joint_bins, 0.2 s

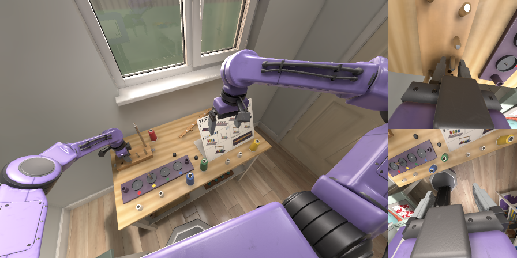R joints 157 56 44 122 -22 -104 84, 390 -231 429, 0 0 -100, 0 -100 0, 94. L joints 92 17 37 53 -34 -61 -44, 617 236 70, 0 0 -100, -99 -16 0, 32. Torso joints 829. Base. Camera 124 -24 782, 62 -20 -76, -31 -95 0

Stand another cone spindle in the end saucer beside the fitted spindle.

128 128 128 128 128 128 128 255 128 128 128 128 128 128 128 0 128 128 128 128
